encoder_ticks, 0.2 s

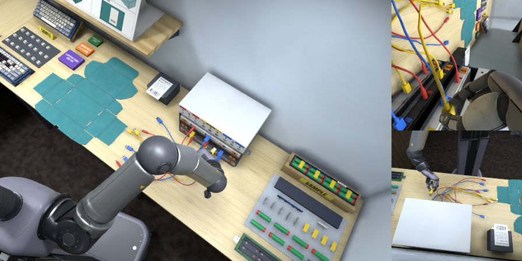R joints 132 24 -39 104 -85 63 -24, 474 -385 173, 63 -23 -74, 33 94 0, 3, tips 13 29 103, 14 51 105, 6 38 53, -8 36 47. Torso joints 834. Base. Camera 81 -424 1130, 44 12 -89, 36 -93 5
3547,2317,1606,3227,1080,2766,1775,3,13,29,103,14,51,105,6,38,53,-8,36,47,834,0,0,2048

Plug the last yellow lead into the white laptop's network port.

3484,2322,1590,3069,957,2818,1960,0,15,42,100,15,38,100,6,38,52,-8,36,47,834,0,0,2048
